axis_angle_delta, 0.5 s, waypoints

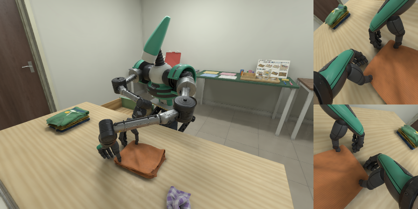R 462 205 805, 1 23 -97, 77 -63 -14, 45, tips 15 17 125, 21 77 126, 4 77 126, -13 77 122, -28 80 110. L 563 249 805, -18 13 -97, -1 99 13, 46, tips 15 -17 124, 21 -77 125, 4 -77 125, -13 -78 122, -27 -80 110. Base. Camera 755 780 1286, -59 -71 -38, -77 64 -1

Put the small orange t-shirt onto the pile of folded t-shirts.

right position: 0.1 0.0 -0.7; rotation: 0.24 -0.72 -0.65 0.1; gripper: 4.4; thumb: 0.0 0.1 0.0; index: 0.0 -0.1 0.0; middle: 0.0 -0.1 -0.1; ring: 0.0 0.0 0.0; little: 0.0 0.0 0.0
left position: 0.0 0.0 -0.8; gripper: 4.4; thumb: 0.0 -0.1 0.0; index: 0.0 0.1 0.0; middle: 0.0 0.1 0.0; ring: 0.0 0.2 0.0; little: 0.0 0.0 0.0
